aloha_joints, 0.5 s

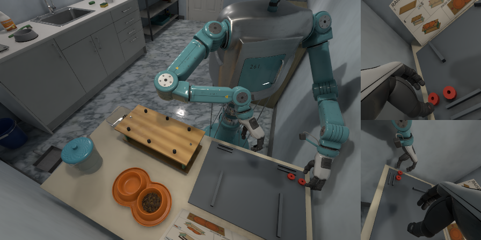R joints 68 54 -82 130 37 -68 59, 422 -148 173, 0 0 -100, 92 39 0, 44, tips 15 18 125, 21 77 125, 4 77 125. L joints 44 12 -44 74 25 -60 14, 582 76 64, 0 0 -100, -91 41 0, 43, tips 15 -18 124, 21 -76 126, 4 -76 125. Torso joints 336. Base. Camera 764 -489 787, -65 8 -76, 17 99 -3
[0.774, 0.217, -0.769, 1.292, 0.435, -1.045, 0.251, 0.45, 0.015, -0.018, 0.124, 0.021, -0.076, 0.126, 0.004, -0.076, 0.125, 1.185, 0.934, -1.437, 2.269, 0.640, -1.179, 1.029, 0.46, 0.015, 0.018, 0.125, 0.021, 0.077, 0.125, 0.004, 0.077, 0.125, 0.336, 0.000, 0.000, 0.000]

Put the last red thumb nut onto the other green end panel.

[0.750, 0.185, -0.781, 1.165, 0.421, -0.929, 0.222, 0.44, 0.015, -0.018, 0.124, 0.021, -0.075, 0.126, 0.004, -0.076, 0.125, 1.185, 0.934, -1.437, 2.269, 0.640, -1.179, 1.029, 0.46, 0.015, 0.018, 0.125, 0.021, 0.077, 0.126, 0.004, 0.077, 0.125, 0.336, 0.000, 0.000, 0.000]
